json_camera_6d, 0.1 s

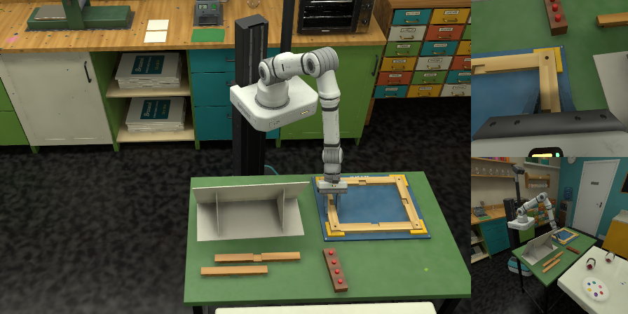R 387 214 1829, 2 99 16, -100 2 -1, 35. Base. Camera 1470, -1 -72 -70
{"arm": {"position": [0.387, 0.214, 1.829], "rotation": [0.017, 0.156, -0.988, -1.000, 0.019, -0.014], "gripper": 0.035}, "base": [0.000, 0.000, 0.000]}

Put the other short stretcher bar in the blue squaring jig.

{"arm": {"position": [0.386, 0.217, 1.832], "rotation": [0.015, 0.158, -0.987, -1.000, 0.018, -0.013], "gripper": 0.020}, "base": [0.000, 0.000, 0.000]}
